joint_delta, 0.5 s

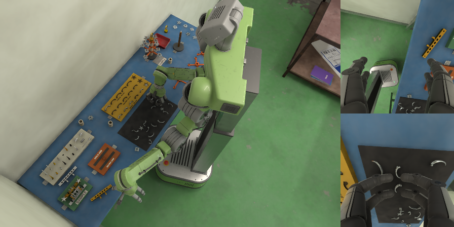R joints -23 -40 36 108 148 121 -2, 297 -62 20, 5 19 -98, -97 26 0, 14, tips 19 -15 131, 18 14 131, -18 15 131, -18 -15 131. L joints 57 -21 79 54 123 144 -124, 297 532 129, 0 0 -100, 98 -18 0, 126, tips 18 74 147, 18 -74 147, -18 -74 147, -18 74 147. Torso joints 739. Base. Camera 149 791 1505, 2 -47 -88, -97 -21 9

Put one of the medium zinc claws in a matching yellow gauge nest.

R500511476487523459518490t500506500i500495500m500495500r500505500 B500500500
